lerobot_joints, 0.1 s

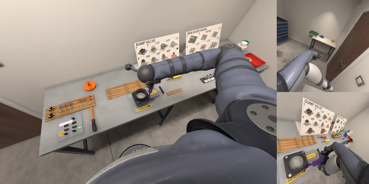R joints 73 49 -95 127 44 -108 130, 436 -238 1109, -2 0 -100, 60 -80 -1, 20, tips 15 28 124, 24 60 125, 5 66 124, -11 43 56, -22 42 51. L joints -1 139 22 138 -97 102 14, 398 404 1463, 74 40 -54, 48 -88 0, 96, tips 15 12 123, 21 -106 124, 4 -106 125, -13 -107 122, -28 -104 102. Torso joints 917. Base. Head -22 57. Camera 115 -26 1614, 50 -21 -84, -38 -92 0
{"right_j1.pos": 73.3, "right_j2.pos": 49.1, "right_j3.pos": -94.6, "right_j4.pos": 127.1, "right_j5.pos": 44.2, "right_j6.pos": -108.4, "right_j7.pos": 130.0, "right_grip.pos": 20, "right_thumb_x.pos": 14.9, "right_thumb_y.pos": 28.2, "right_thumb_z.pos": 123.8, "right_index_x.pos": 24.1, "right_index_y.pos": 60.0, "right_index_z.pos": 125.1, "right_middle_x.pos": 5.5, "right_middle_y.pos": 65.6, "right_middle_z.pos": 124.5, "right_ring_x.pos": -10.5, "right_ring_y.pos": 43.3, "right_ring_z.pos": 55.7, "right_little_x.pos": -22.0, "right_little_y.pos": 41.5, "right_little_z.pos": 50.7, "left_j1.pos": -1.2, "left_j2.pos": 139.3, "left_j3.pos": 22.0, "left_j4.pos": 138.2, "left_j5.pos": -96.7, "left_j6.pos": 102.2, "left_j7.pos": 13.9, "left_grip.pos": 100, "left_thumb_x.pos": 15.1, "left_thumb_y.pos": 12.0, "left_thumb_z.pos": 123.1, "left_index_x.pos": 21.1, "left_index_y.pos": -105.7, "left_index_z.pos": 124.2, "left_middle_x.pos": 4.0, "left_middle_y.pos": -106.2, "left_middle_z.pos": 125.3, "left_ring_x.pos": -12.5, "left_ring_y.pos": -106.9, "left_ring_z.pos": 121.5, "left_little_x.pos": -28.1, "left_little_y.pos": -104.4, "left_little_z.pos": 102.2, "t1.pos": 916.7, "forward.pos": 0.0, "left.pos": 0.0, "turn_left.pos": 0.0, "pan.pos": -22.3, "tilt.pos": 57.3}

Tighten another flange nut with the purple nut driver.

{"right_j1.pos": 75.5, "right_j2.pos": 45.7, "right_j3.pos": -96.1, "right_j4.pos": 123.3, "right_j5.pos": 50.6, "right_j6.pos": -111.7, "right_j7.pos": 141.4, "right_grip.pos": 5, "right_thumb_x.pos": 19.3, "right_thumb_y.pos": 54.1, "right_thumb_z.pos": 114.8, "right_index_x.pos": 21.7, "right_index_y.pos": 49.8, "right_index_z.pos": 121.3, "right_middle_x.pos": 5.4, "right_middle_y.pos": 50.7, "right_middle_z.pos": 118.7, "right_ring_x.pos": -10.7, "right_ring_y.pos": 43.6, "right_ring_z.pos": 55.5, "right_little_x.pos": -21.4, "right_little_y.pos": 41.1, "right_little_z.pos": 51.6, "left_j1.pos": -1.4, "left_j2.pos": 139.3, "left_j3.pos": 21.9, "left_j4.pos": 137.9, "left_j5.pos": -96.9, "left_j6.pos": 102.1, "left_j7.pos": 13.7, "left_grip.pos": 100, "left_thumb_x.pos": 15.1, "left_thumb_y.pos": 12.0, "left_thumb_z.pos": 123.1, "left_index_x.pos": 21.1, "left_index_y.pos": -105.7, "left_index_z.pos": 124.2, "left_middle_x.pos": 4.0, "left_middle_y.pos": -106.2, "left_middle_z.pos": 125.3, "left_ring_x.pos": -12.5, "left_ring_y.pos": -106.9, "left_ring_z.pos": 121.5, "left_little_x.pos": -28.1, "left_little_y.pos": -104.4, "left_little_z.pos": 102.2, "t1.pos": 915.8, "forward.pos": 0.0, "left.pos": 0.0, "turn_left.pos": 0.0, "pan.pos": -22.2, "tilt.pos": 57.2}
